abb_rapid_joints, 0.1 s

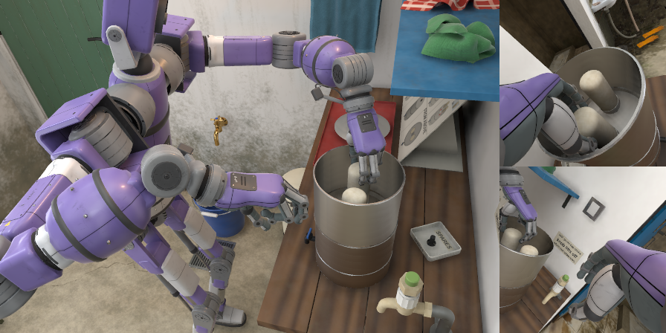R joints 126 94 -90 134 -102 56 -149, 415 -282 390, 30 9 -95, 91 26 31, 42, tips 15 18 124, 23 75 126, 6 75 125, -10 40 66. L joints 95 25 -71 84 84 -67 -9, 538 -18 276, 0 0 -100, -43 90 0, 47, tips 15 -17 124, 24 -79 125, 6 -79 125, -10 -40 62. Torso joints 504. Base. Camera 538 -721 921, -26 70 -66, 96 25 -12
T_ROB_R: MoveAbsJ [125.8,93.8,-89.7,134.1,-101.9,56.0,-149.3], vmax, fine, tool0;
T_ROB_R: g_MoveTo 42.0;
T_ROB_R: Set_thumb [14.9,18.1,124.2];
T_ROB_R: Set_index [23.4,74.7,125.7];
T_ROB_R: Set_middle [6.5,75.5,125.1];
T_ROB_R: Set_ring [-9.9,40.2,66.4];
T_ROB_L: MoveAbsJ [94.9,25.1,-71.0,83.9,84.0,-66.5,-9.0], vmax, fine, tool0;
T_ROB_L: g_MoveTo 46.7;
T_ROB_L: Set_thumb [15.0,-17.3,124.4];
T_ROB_L: Set_index [23.8,-79.2,125.4];
T_ROB_L: Set_middle [5.7,-78.8,125.2];
T_ROB_L: Set_ring [-9.8,-40.4,62.3];
Set_torso [503.5];
Set_base [0.0,0.0,0.0];

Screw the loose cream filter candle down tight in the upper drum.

T_ROB_R: g_MoveTo 41.7;
T_ROB_R: Set_thumb [15.1,17.9,124.2];
T_ROB_R: Set_middle [6.4,74.6,125.2];
T_ROB_R: Set_ring [-9.9,40.2,66.5];
T_ROB_L: MoveAbsJ [95.9,26.2,-73.7,90.7,72.1,-66.4,14.3], vmax, fine, tool0;
T_ROB_L: g_MoveTo 49.1;
T_ROB_L: Set_thumb [14.8,-16.7,124.3];
T_ROB_L: Set_index [23.8,-81.2,125.4];
T_ROB_L: Set_middle [5.7,-80.8,125.2];
T_ROB_L: Set_ring [-9.9,-40.4,64.0];
Set_base [-0.2,0.0,0.0];
